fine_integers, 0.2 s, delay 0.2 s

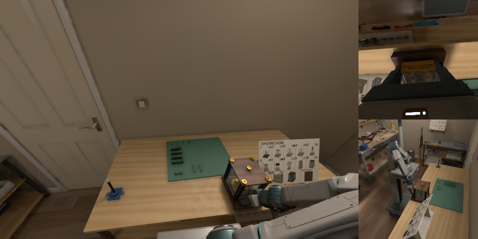R 278 -281 71, 34 1 -94, -2 100 0, 89. Base. Camera 12 142 810, 83 -7 -55, -9 -100 0
27763,-28077,7058,-326,27964,51,8908,0,0,0

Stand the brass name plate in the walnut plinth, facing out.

28041,-27886,6051,-159,28003,996,7819,2,-8,-2
